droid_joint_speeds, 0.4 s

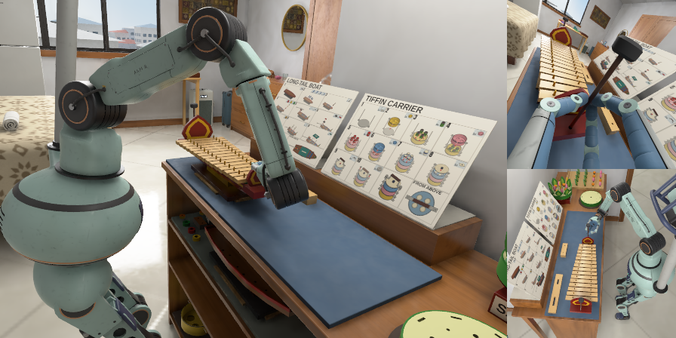R joints 51 51 98 65 99 -67, 398 -183 175, 41 90 -13, 91 -41 -2, 5, tips 0 -14 146, 8 4 144, -8 5 144. Torso joints 289. Base. Camera -130 -968 501, 49 80 -34, 87 -50 7

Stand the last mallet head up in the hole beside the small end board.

[-0.01, 0.03, -0.02, 0.00, -0.01, -0.01, 1.00, 0.000, 0.000, 0.000, 0.000, 0.000, 0.000, 0.000, 0.000, 0.000, 0.000, 0.000, 0.000, 0.000]
